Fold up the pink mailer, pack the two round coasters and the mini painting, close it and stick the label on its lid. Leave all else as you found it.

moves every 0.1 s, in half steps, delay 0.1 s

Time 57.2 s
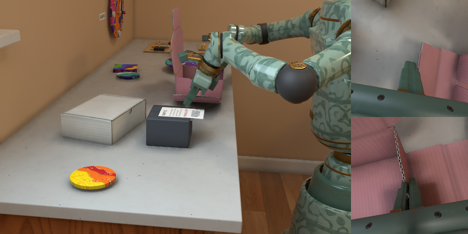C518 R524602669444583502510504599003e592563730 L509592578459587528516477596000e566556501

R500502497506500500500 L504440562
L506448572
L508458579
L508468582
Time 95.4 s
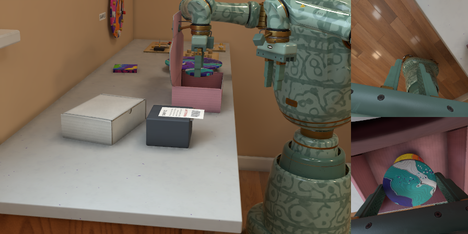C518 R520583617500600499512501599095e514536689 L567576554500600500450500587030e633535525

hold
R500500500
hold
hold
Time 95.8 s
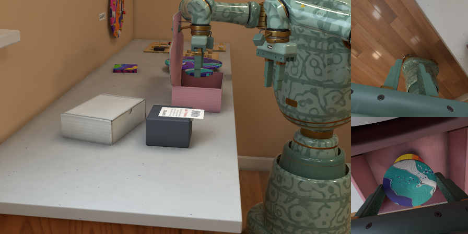C518 R520583617500600499512501599095e514536689 L567576554500600500450500586030e633535525

hold
R501530501501500501500
R503562500
R503574500
R500568500
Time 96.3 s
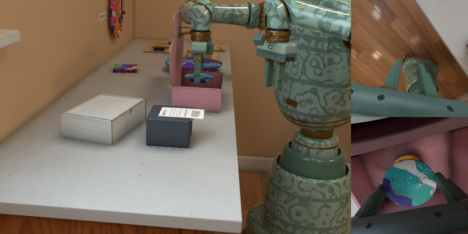C518 R520592617500600500512500599095e514542689 L567576554500600500450500586030e633535525

R501548501
R501528501500500500500
R501514501
R501508501
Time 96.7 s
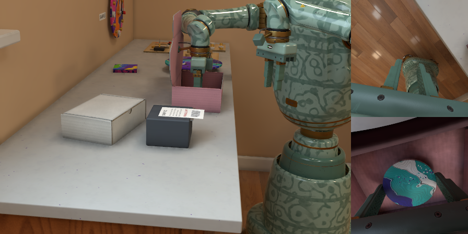C518 R520601617500600500512500599095e514547689 L567576554500600500450500586030e633535525

hold
hold
R500502500500500500515
hold
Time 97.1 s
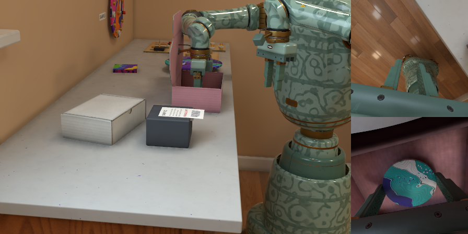C518 R520602617500600500512500599107e514548689 L568576554500600500450500586030e633535525

hold
R501498501
R503474503e499490501
R502432504e497462503
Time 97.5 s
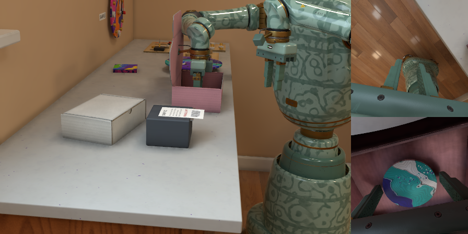C518 R520600617500600500512500599110e514547689 L567576554500600500450500586030e633535525

R504410514e496442510
R506416532e496444526
R508438555500498500500
R510460576500496500500
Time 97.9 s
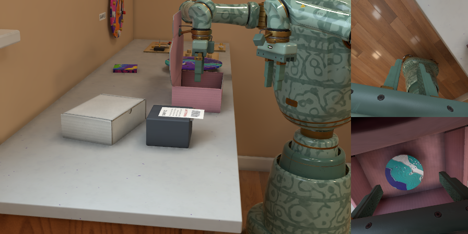C518 R521584623499600500512500599110e513536695 L568576554500600500450500586030e633535525

R513480594501496499500
R515490607501494499500
R515494612
R514494614501496499500
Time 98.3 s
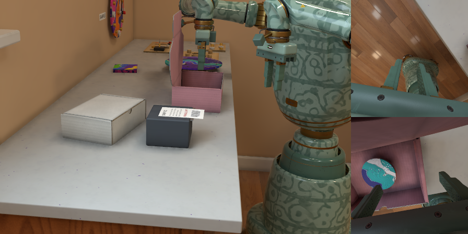C518 R524580645499600499508501600110e513534716 L567576554500600500450500586030e633535525

R513496613501494499500e524506609
R510496610501494499500e532510606
R498498605503496500500e537514603
R479498596503496500500
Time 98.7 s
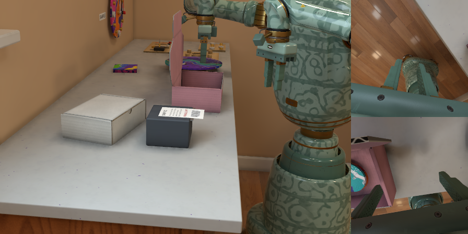C518 R526579668499600499504501600110e520535740 L568576554500600500450500586030e633535525

R457500585501496499500
R434500575501496499500
R419502567
R409502564501498501500
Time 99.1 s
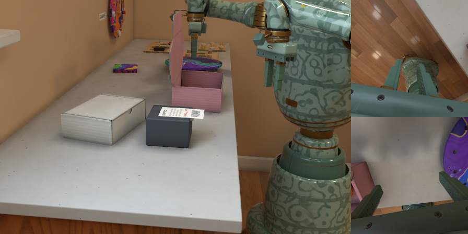C518 R511580685500600500502500600110e529538754 L568576554500600500450500586030e633535525

R406502561501498501500
R403502561501496501500
R404504560
R403504561501498501500
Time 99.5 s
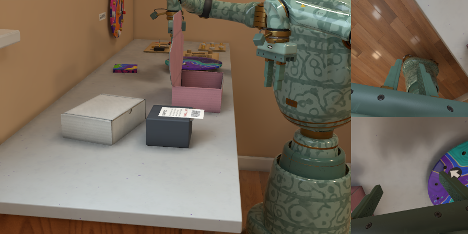C518 R493580696500600500500500600110e531540757 L568576554500600500450500586030e633535525

R403502561501498501500
R404502560501496501500
R406502558
R403502558500498503500
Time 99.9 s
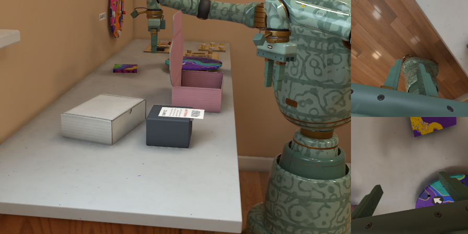C518 R470580711501600500497500600110e528541753 L568576554500600500450500586030e633535525

R403504558500498503500
R407506557500496503500
R418514550
R435528541503498503500
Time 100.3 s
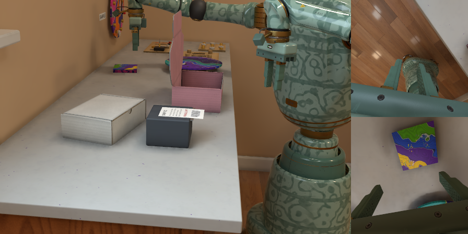C518 R451582722501600499495501600110e521541742 L567576554500600500450500586030e633535525

R455546530
R473564519
R485558511
R493530505
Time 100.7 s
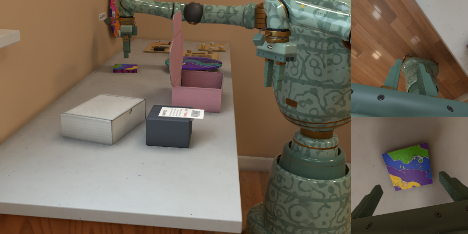C518 R446593726500600500495500600110e518545734 L567576554500600500450500586030e633535525

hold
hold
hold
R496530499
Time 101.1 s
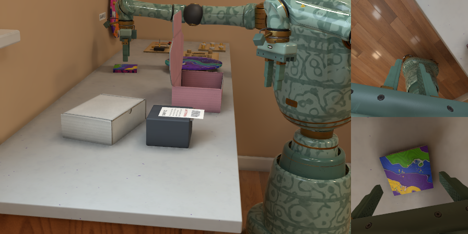C518 R446594726500600500495500600110e518545734 L568576554500600500450500586030e633535525

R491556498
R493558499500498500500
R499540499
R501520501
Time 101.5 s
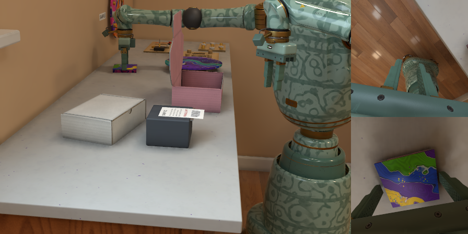C518 R444605725500600500494500600110e517550731 L567576554500600500450500587030e633535525

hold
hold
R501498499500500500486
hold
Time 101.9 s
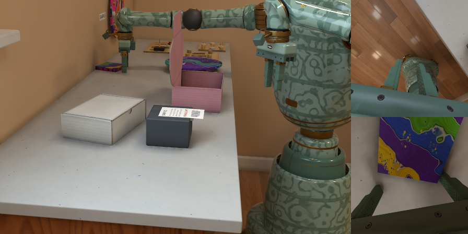C518 R444606725500600500494500600096e517550731 L567576554500600500450500586030e633535525

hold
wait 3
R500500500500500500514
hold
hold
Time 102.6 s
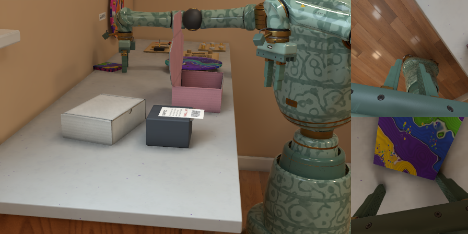C518 R444606725500600500494500600110e517550731 L567576554500600500450500586030e633535525

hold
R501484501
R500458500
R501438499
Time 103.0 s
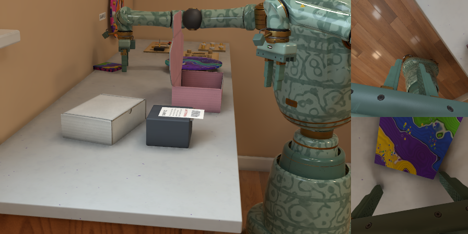C518 R444600725500600500494500600110e517548731 L567576554500600500450500586030e633535525

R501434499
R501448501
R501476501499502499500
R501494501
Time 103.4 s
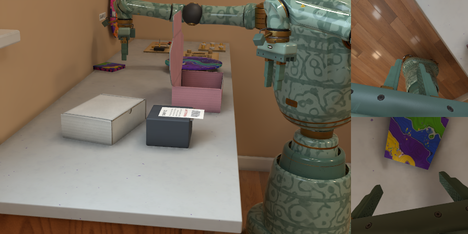C518 R444592725500600500495500600110e516544731 L568576554500600500450500586030e633535525

R500500500500500500500
hold
R496500502502504507500
R487502502504514517500
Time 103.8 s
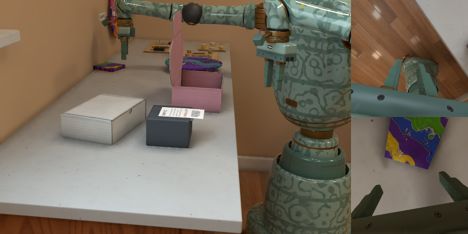C518 R444592725498600500496499600110e517544732 L567576554500600500450500586030e633535525

R483504504504520525500e523508552
R480504504506522529500e522504551
R482504505506524529500
R480504504506522529500
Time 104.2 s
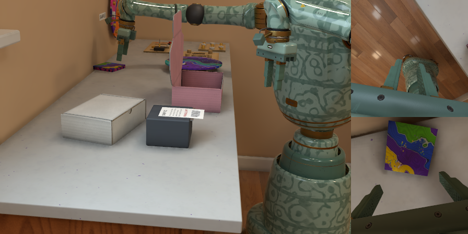C518 R439593726477597508515495599110e521546742 L568576554500600500450500586030e633535525

R480504504506522529500
R481504507505522528500
R482502505505522528500
R482502505506522529500
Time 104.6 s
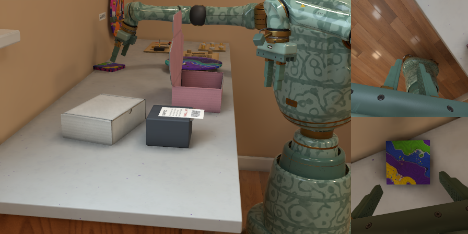C518 R435594727459589517532496595110e524547747 L567576554500600500450500586030e633535525

R482502505506522529500
R483502507506522529500
R488500505504516522500
R493498502504508511500
